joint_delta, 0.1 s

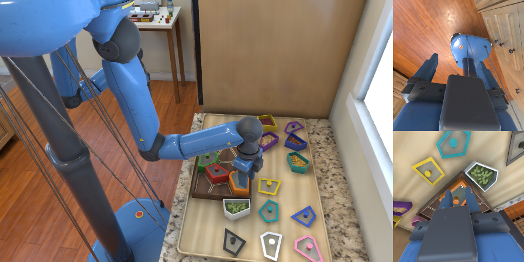R joints 48 -1 117 0 -114 30, 309 -466 104, 2 -2 -100, -98 -22 -2, 33. L joints 0 -20 131 0 -111 0, 300 216 87, 0 0 -100, 0 -100 0, 94. Torso joints 831. Base. Camera -165 -874 882, 42 61 -67, 79 -61 -5

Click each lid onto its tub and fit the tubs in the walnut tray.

R557577398499514468500 L499500500499500501500 B500500500
